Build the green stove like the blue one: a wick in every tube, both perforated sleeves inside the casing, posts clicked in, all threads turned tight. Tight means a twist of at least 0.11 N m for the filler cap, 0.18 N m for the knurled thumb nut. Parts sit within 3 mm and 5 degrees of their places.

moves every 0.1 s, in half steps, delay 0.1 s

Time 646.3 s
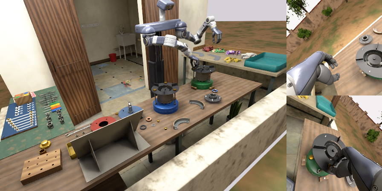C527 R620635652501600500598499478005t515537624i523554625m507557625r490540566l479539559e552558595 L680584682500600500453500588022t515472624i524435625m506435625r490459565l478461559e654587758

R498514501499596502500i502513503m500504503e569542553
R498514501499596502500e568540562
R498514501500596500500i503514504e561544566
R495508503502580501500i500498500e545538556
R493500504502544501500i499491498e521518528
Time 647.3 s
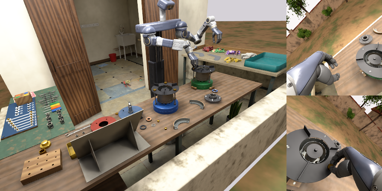C527 R620635652500600499544500410007t515537624i523557625m507561627r490540566l479539559e569568612 L681584682500600500453500588022t515472624i524435625m506435625r490459565l478461559e654587758

Rt500499500m500497498
hold
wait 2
R498496501500460500500e482480474
R498494501502422501500
R494496498500408500500e439468434
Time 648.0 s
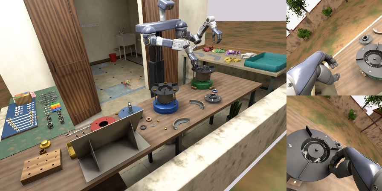C527 R620634653500600500560500420006t515536624i523557625m507558626r490540566l479539559e565565606 L681585683500600500453500588022t515472624i524435625m506435625r490459565l478461559e654587758

R494498498500406500500
R496500501500406500500e430468444
R498498501501406498500
R498498501502408501500e441458464
R496500501502412501500e466436487
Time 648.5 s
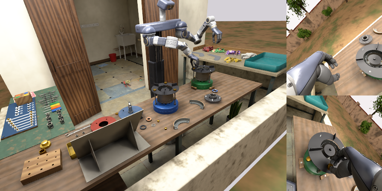C527 R620634653500600499600500495006t515536624i523557625m507558626r490540566l479539559e548556593 L681584682500600500453500588022t515472624i524435625m506435625r490459565l478461559e654587758

R498498499502428499500e487428503
R500496500502444499500
R501496498501454498500
R500498500501454498500e480548480
R498500499500448500500e470604471
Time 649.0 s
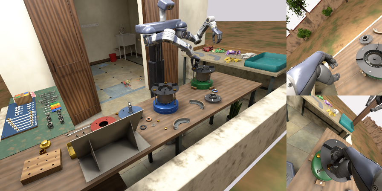C527 R620634652500600500586500551006t515536624i523557625m507558626r490540566l479539559e545549592 L681584682500600500453500588022t515472624i524435625m506435625r490459565l478461559e654587758

R496500501500442500500e476630483
R496498501501436498500e493618502
R496500499500426500500
R498502501498414499500
R499500504498408499500
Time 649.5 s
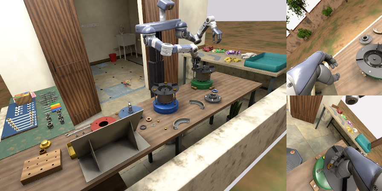C527 R620634652499600500542500591006t515536624i523557625m507558626r490540566l479539559e546575593 L680584682500600500453500588022t515472624i524435625m506435625r490459565l478461559e654587758

R498500501500406500500e574504549
R496498499500406500500
R496498499501406498500e581484563
R496502501500404500500e578476573
R498504501498406499500
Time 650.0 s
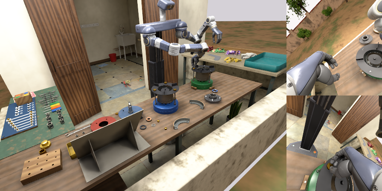C527 R620634652500600501457499590006t515536624i523557625m507558626r490540566l479539559e566573608 L681585682500600500453500588022t515472624i524435625m506435625r490459565l478461559e654587758

R498508501498434499500
R496516501
R494516498498522499500e489506487
R497514495498566499500e457518451
R497514495498590499500t500501500m500500501e437530434
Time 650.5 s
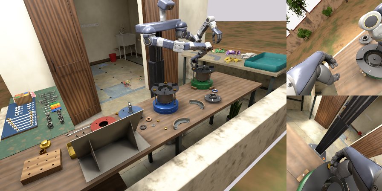C527 R620635653500600500436500577005t515536624i523555624m506556624r490540566l479539559e567573611 L680584683500600500453500588022t515472624i524435625m506435625r490459565l478461559e654587758

R499514496498596499500t501507498i500500501m500498499r500500498l500500499e423528430
R499514496498596499500t501512496i500498499m500495498r500500497l501500497e418520435
R497514495498598499500t501514495i499497499e418510441
R497514497498598499500r500500497l501501497e421500448
R497514497499596498500r500500497e431486457
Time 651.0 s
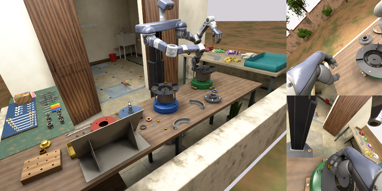C527 R620635653499600500518500598001t513537624i523555624m506551623r490540563l479539557e548576594 L680584682500600500453500588022t515472624i524435625m506435625r490459565l478461559e654588758

R498512499501586498500t503512496r500500497l500500498e452468469
R498512499501572498500t503511496i500498499r500500497l500500498e478436480
R498514499500564500500t503510497i500498500m500501501l500500498e507396496 Le499500502
R496514499500558500500t503509497i500499500r500501497l500501498e522392510
R496512499500550500500t503510497l500501498e529408522
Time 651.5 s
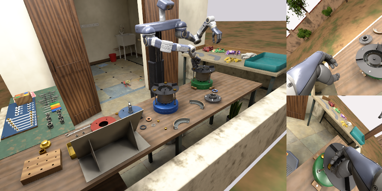C527 R620636652500600500577500564001t513537624i523554624m506551623r491540559l479540553e544555591 L680584682500600500453500588022t515472624i524435625m506435625r490459565l478461559e654587758

R494512498499546502500t503509497r499501498e527432524
R494514500499544502500t502508497i500501500m500501500r499501499l500501499
R494514500500546500500t502507498i500501501m500502500r499502499
R494514500502562501500
R494512500502578501500t503512496i500499500m500499499r500501500e518572503
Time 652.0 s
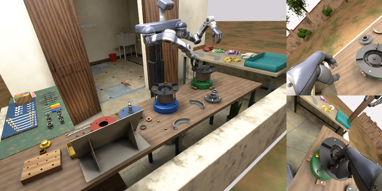C527 R620636653500600499597500526002t513536624i523554623m506553623r490542556l478542551e548551593 L681584682500600500453500588022t515472624i524435625m506435625r490459565l478461559e654587758

R494512500500588500500t504514496m500497499e539562519
R495512503500592500500e555554535
R497512503500594500500i499498500e566546549
R497512503500596500500t504512496i499499500e569544560
R497512503500596500500t504510497m500502501e565540565
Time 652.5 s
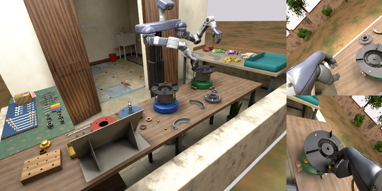C527 R620636652500600500585500447000t512537624i523554623m506551622r490543556l478542551e561564603 L680584682500600500453500588022t515472624i524435625m506435625r490459565l478461559e654587758

R497512503502594501500t504507498i500501501m500503501e555540564
R497504503502564501500t504505499i501502501e536524545
R497494503500526500500m500502501r500500501l500499501
R498494501t504504499
R498494499501502498500t503498501i501502501m500504502r500498507l501498506
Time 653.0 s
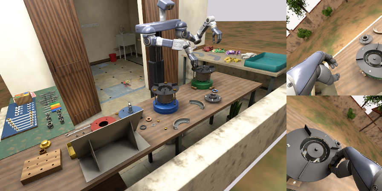C527 R620635653499600499544500410000t514539623i523555624m506554624r490543557l478541552e569568612 L681585682500600500453500588022t515472624i524435625m506435625r490459565l478461559e654587758

Rr500498506l501498505
Ri500501501m500502501
R498500501501498498500r500500502l500500502
R498498501500468500500r500500502l500500502
R498494499500432500500r500500502e461476452
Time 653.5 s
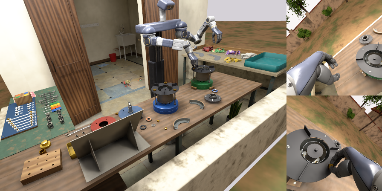C527 R620635653500600500547500412006t515536625i524557626m506557625r490541564l478539558e568567610 L681584682500600500453500588022t515472624i524435625m506435625r490459565l478461559e654587758

R496494499502412501500r500500502l500500502e444464438
R494498498502406501500
R494498500501404498500e429472442
R496498501501406498500l501500500
R498500501500408500500e445460467
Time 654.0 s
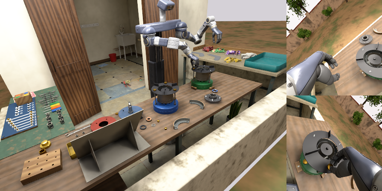C527 R620634652500600500597500475006t515536625i524557626m506557625r490541566l478539560e551559595 L681584682500600500453500588022t515472624i524435625m506435625r490459565l478461559e654587758

R497502503502412501500e465442484
R498498501502424501500e484428500
R500496500502442499500
R501496498502454499500
R501498498501456498500e485530486
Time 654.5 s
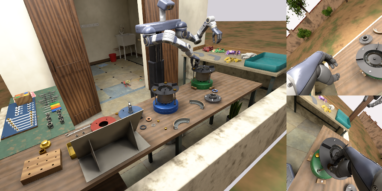C527 R620634653499600500591501542006t515536625i524557626m506557625r490541566l479539560e546546593 L681584682500600500453500588022t515472624i524435625m506435625r490459565l478461559e654587758

R498498499501452498500e474586474
R496500501500444500500e473620478
R496500501500438500500e486624496
R498500501500430500500
R498500501500418500500
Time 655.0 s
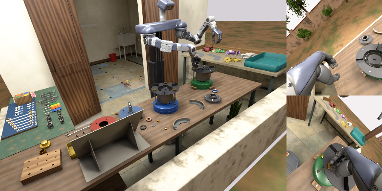C527 R620634652499600500559500581006t515536625i524557626m506557625r490541566l479539560e542571591 L680584682500600500453500588022t515472624i524435625m506435625r490459565l478461559e654587758

R498500501498408499500
R498500501499406498500e571510546
R498498501501406498500
R498498499500406500500
R496500501500404500500e584478572
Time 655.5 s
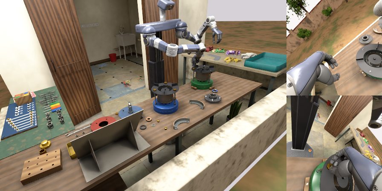C527 R620634652500600501479499598006t515536625i524557626m506557625r490541566l479539560e560575604 L681584682500600500453500588022t515472624i524435625m506435625r490459565l478461559e654587758

R496502501498404499500
R498508499498424499500e557482567
R496516499498462499500
R496516499498506499500
R497516497498554499500
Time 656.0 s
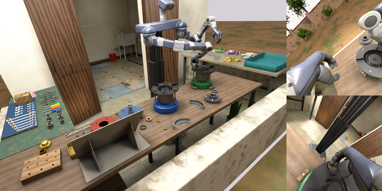C527 R620635653500600500427499568005t515536625i524556625m506557625r490541566l479539560e571572615 L681584683500600500453500588022t515472624i524435625m506435625r490459565l478461559e654587758

R497516495498584499500
R499514496498596499500i500503501m500502501
R499514496498598499500t500501500e417520430
R499514496499598498500i501504502e417516439
R497514497499598498500i501505501e423508448
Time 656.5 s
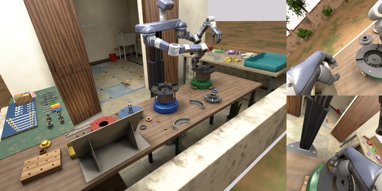C527 R620635653499600500495500600004t515536625i523555624m506556625r490541566l479539560e553576598 L680584682500600500453500588022t515472624i524435625m506435625r490459565l478461559e654587758

R497514497498596499500e431494457
R497514497500590500500t500501499i501506502m501502501e447474465
R496514499501576498500e471444476
R496514499500566500500i501506503m500503502e501402490
R496514499500560500500i501508503e517390505
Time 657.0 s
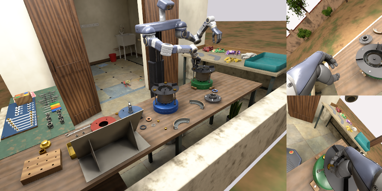C527 R620636653500600500567500574005t515536624i523554624m507556624r490541566l479539560e543563590 L680584682500600500453500588022t515472624i524435625m506435625r490459565l478461559e654587758

R494514498500552500500e528400520
R494514498499546502500i501509503m500504502e532426527
R494514498499544502500i502510503
R494514500499544502500i502511503
R494516500501556502500t500503499
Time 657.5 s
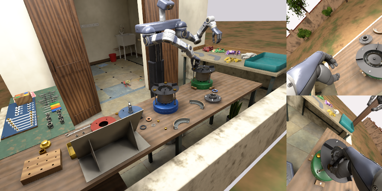C527 R620635653500600500593500538005t515536624i523554624m506556625r490541566l479539560e548547594 L680584682500600500453500588022t515472624i524435625m506435625r490459565l478461559e654587758

R494516500502574501500t501503500i502512504m501505503e515566500
R494514500500586500500i502513504e533568515
R496514501500592500500e552560530
R498516501502594501500i502513503e562554546
R499516504502596501500i502514503e568546555
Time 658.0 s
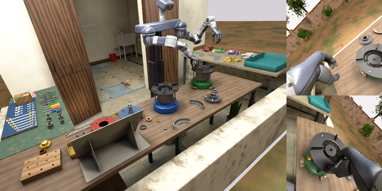C527 R620635652501600500594499467004t515537625i523555625m506557625r490541566l479539560e557561598 L680584682500600500453500588022t515472624i524435625m506435625r490459565l478461559e654587758

R499516504501596502500i503514503e568542564
R499516504501596502500i503514503e559546565
R497510503502574501500i502509502e542534553
R495500505502538501500i499493498
R497494505t503504499i498490498
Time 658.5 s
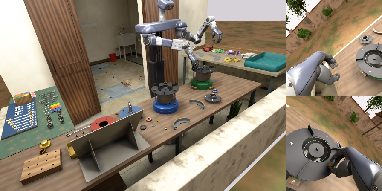C527 R620635652499600499545499411011t513536625i526567628m506557625r490541566l479539560e569568612 L681585682500600500453500588022t515472624i524435625m506435625r490459565l478461559e654587758

Rm500504502
Rt501500500i499497499
Rt499498500m500500499
R496500501501500498500
Rm500498499
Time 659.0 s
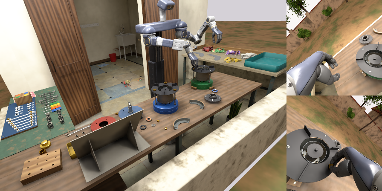C527 R620635653499600500544500410006t515538624i523557625m507560627r490541566l479539560e569568612 L681584682500600500453500588022t515472624i524435625m506435625r490459565l478461559e654587758

Rm500497499
R498498499500478500500
R498494499500442500500e469476461
R496494499501416498500
R494496498501408498500e438466438
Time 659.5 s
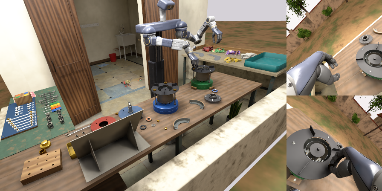C527 R620634653500600500567500426006t515537624i523557625m507557625r490541566l479539560e563564604 L681584682500600500453500588022t515472624i524435625m506435625r490459565l478461559e654587758

R496498501500406500500
R498498501500404500500e431468448
R498498501502408501500
R496500501502412501500e451452473
R496500501502420499500e478430496
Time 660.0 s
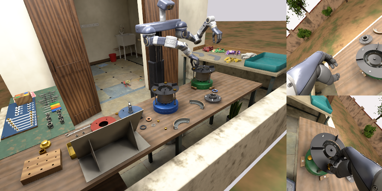C527 R620634653499600500600501503006t515537624i523557625m507557625r490541566l479539560e547554592 L681584682500600500453500588022t515472624i524435625m506435625r490459565l478461559e654587758

R500498500502436499500
R502496501501450498500
R502496501501456498500e490514491
R498498499500454500500e479572478
R496500499500446500500e471618476
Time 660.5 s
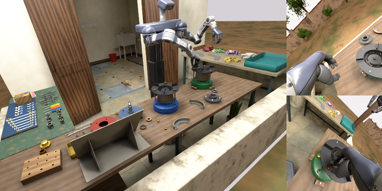C527 R620634653500600500584500554006t515537624i523557625m507557625r490541566l479539560e544552591 L681584683500600500453500588022t515472624i524435625m506435625r490459565l478461559e654587758

R496500501501438498500e480632490
R496500501501434498500
R498500499500422500500
R498500501500410500500
R497498503500406500500
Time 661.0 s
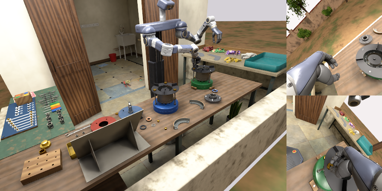C527 R620634652500600500536500593006t515537624i523557625m507557625r490541566l479539560e547575594 L680584682500600500453500588022t515472624i524435625m506435625r490459565l478461559e653587758

R498500501498406499500e577500552
R498500499498406499500
R496500499498406499500e579478567
R496502501500404500500
R498504501500414500500e567480576
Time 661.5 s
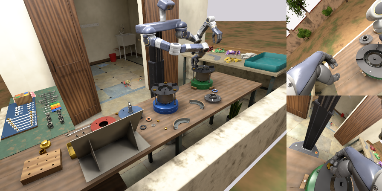C527 R620634652500600500451500587006t515537624i523557625m507557625r490541566l479539560e567573610 L681584682500600500453500588022t515472624i524435625m506435625r490459565l478461559e654587758

R498512501500450500500
R496516499498492499500
R495516497498540499500
R495516495498576499500
R497514495498594499500i501502501
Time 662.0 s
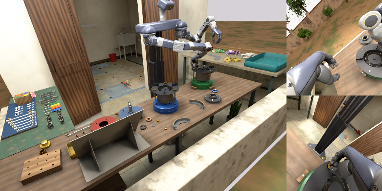C527 R620636653499600501441499581005t514536624i523555624m507556625r490541566l479539560e566574609 L680584683500600500453500588022t515472624i524435625m506435625r490459565l478461559e654587758

R497514495498598499500m500502501
R497514495498598499500t501501500i501504502e419518437
R497514495498596499500e420504443
R497514497498596499500i501505502e426490451
R497514497498594499500i501506502m499502501e438478461
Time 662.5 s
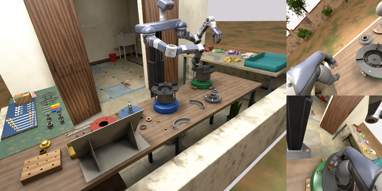C527 R620636653500600500524500597004t515536624i523554624m506557625r490541566l479539560e546575593 L680584682500600500453500588022t515472624i524435625m506435625r490459565l478461559e654587758

R497514497500580500500t501501500i501507502e465456474
R496514499500568500500e491414485
R496514499498562499500i501508503m500502502e514390502
R494514498498554499500i502509503e523396514
R494514498500546500500e529418524
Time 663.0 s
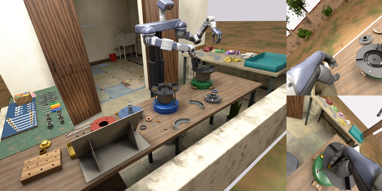C527 R620636653500600500579500561004t515536625i523554624m506556625r490541566l479539560e545553591 L680584682500600500453500588022t515472624i524435625m506435625r490459565l478461559e654587758

R494514498501544502500t501502500i502510503m501503502e525450521
R494514500501542502500i502511503e512494507
R491516502499550502500m501504502e507536498
R493516502499566502500i502512503e511564497
R495516503502580501500i502512503e522572504
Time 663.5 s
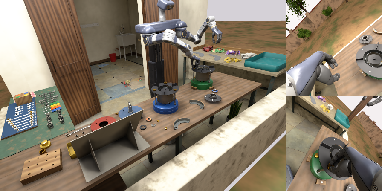C527 R620636652500600499598500521004t515536625i523554625m506557625r490541566l479539560e548551593 L680584682500600500453500588022t515472624i524435625m506435625r490459565l478461559e654587758

R495514503502590501500t500502499i502513503e542564522
R497514503502594501500e561554543
R497514503502596501500i502513504e567550553
R499514504502596501500m500503503e568542562
R497514505502596501500i501500500m500504503e563544566
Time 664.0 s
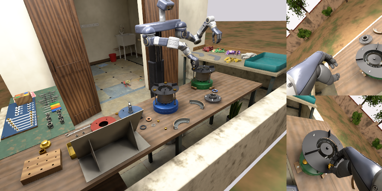C527 R620636652501600500581499442011t514535625i525566628m506556624r490541566l479539560e562564604 L680584682500600500453500588022t515472624i524435625m506435625r490459565l478461559e654587758

R495510505502586501500t503504499i499491498e550542561
R496502507502552501500t504504499i498491498e530520537
R497496505t504504499e511502513
R497496503502504499500i499498499m501504503e501502502
Rt500501500i500499499
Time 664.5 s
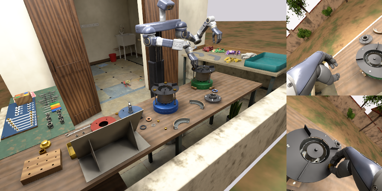C527 R620635653500600499544500410005t516538624i524558626m506559627r490541566l479539560e569568612 L681584682500600500453500588022t515472624i524435625m506435625r490459565l478461559e654587758

Rt499499501m500502501
Rt499498501m500501500
R498498501500490500500
R498496501500456500500
R498494499501424498500m500499499e454472446
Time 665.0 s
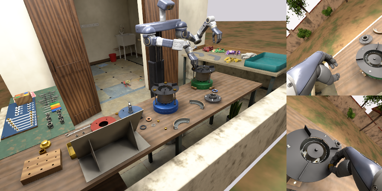C527 R620635653500600500550500413007t516537625i524557625m507560627r490541566l479539560e567567609 L681584682500600500453500588022t515472624i524435625m506435625r490459565l478461559e654587758

R496496499501410498500m500498498e444460439
R494498500500406500500m500498498
R496500501500406500500e430474444
R498498501502406501500e435464456
R496498501502410501500
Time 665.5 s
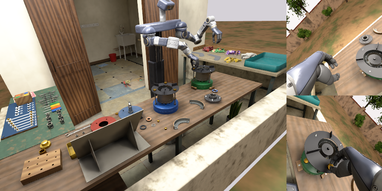C527 R620635652499600499598500480006t516537625i524557625m507558625r490541566l479539560e551557594 L681584682500600500453500588022t515472624i524435625m506435625r490459565l478461559e654587758

R496498501502414501500e468438487
R498498501502430499500e489430503
R502496501503446497500
R502498501501454498500
R501498498501456498500e484546483
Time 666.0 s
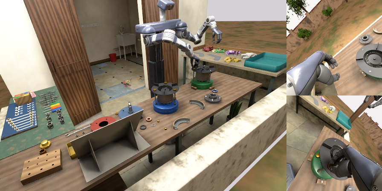C527 R620634653500600500590500544006t516537625i524557625m507558625r490541566l479539560e546545594 L681584682500600500453500588022t515472624i524435625m506435625r490459565l478461559e654587758

R498498499500450500500e470606471
R496498501500442500500e472632480
R496498501500436500500e488618499
R496500499500426500500
R498502501500414500500
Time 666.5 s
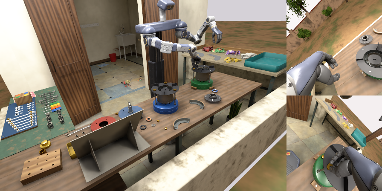C527 R620634652499600500556500583006t516537625i524557625m507558625r490541566l479539560e543572591 L680584682500600500453500588022t515472624i524435625m506435625r490459565l478461559e654587758

R499500504501408498500e562522539
R498500501501406498500
R498498499498406499500
R496500501498404499500e583486568
R496502501498404499500e580470573
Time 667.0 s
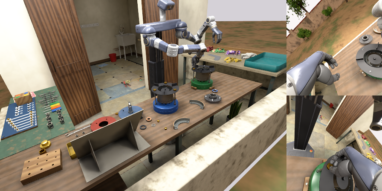C527 R620634653500600500474499596006t516537625i524557625m507558625r490541566l479539560e562575605 L681584682500600500453500588022t515472624i524435625m506435625r490459565l478461559e654587758

R496504499498408499500
R498508499500434500500
R498516501
R496516499498522499500e487504486
R497514497498566499500e456518449
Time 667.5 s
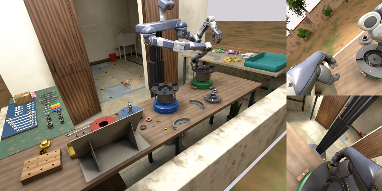C527 R620636653499600501428499569005t515536625i523555624m507557625r490541566l479539560e570572614 L681584683500600500453500588022t515472624i524435625m506435625r490459565l478461559e654587758

R497514495498590499500m500500501
R499514496498596499500i501504501
R499514498498598499500i501504502e418520435
R497514497499598498500t500500499i501505502e418512441
R497514497501596498500e423500448
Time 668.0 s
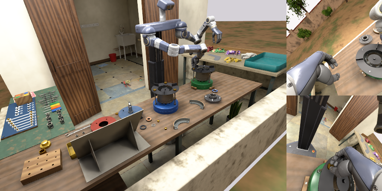C527 R620636653499600500500500600004t515536625i523554624m507556625r490541566l479539560e551576597 L680584682500600500453500588022t515472624i524435625m506435625r490459565l478461559e654587758

R497514497500596500500t500501499i501506502e435484458
R497514497500586500500i501507503m499502502e454466469
R496514499500572500500i501508503e480432480
R494514498500564500500t500502500e507396496 Le500500500
R494514498499558502500i502510503m500503502e520392510
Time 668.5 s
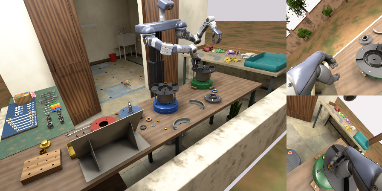C527 R620636653500600500569500572004t515535624i523553624m506555625r490541566l479539560e543560590 L680584682500600500453500588022t515472624i524435625m506435625r490459565l478461559e654587758

R494514498499550502500t500503500e533406525
R494514498499544502500i502511503m500504502e530432527
R494514500500542500500i502512503
R494516500502546501500t501503499i502513503m501504502
R494516500501560502500i503513503m501505502
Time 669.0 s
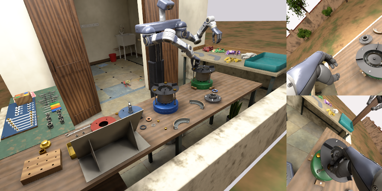C527 R620636652501600499593500536004t514536625i523554624m506556625r490541566l479539560e548547594 L680584682500600500453500588022t515472624i524435625m506435625r490459565l478461559e654587758

R494514500501576502500i503514504e516568500
R495514503500586500500e539562519
R497514503500592500500i503514504m500504503e557556534
R499514504502596501500e566550549
R499514504502596501500i503515504e568546557
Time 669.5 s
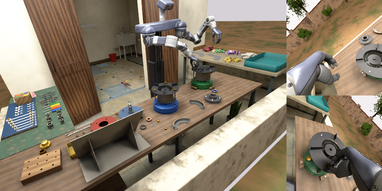C527 R620636652501600499593499464005t515537624i523555625m506557625r490541566l479539560e558561599 L680584682500600500453500588022t515472624i524435625m506435625r490459565l478461559e654587758

R499516502502596501500i503515503e564544563
R497514503502596501500i500501500e557544565
R495506505502568501500t502505499i498491497m501505503e537532547
R495498505502530501500t503505499i498490497
R497494505t503505499i499494498m501505503
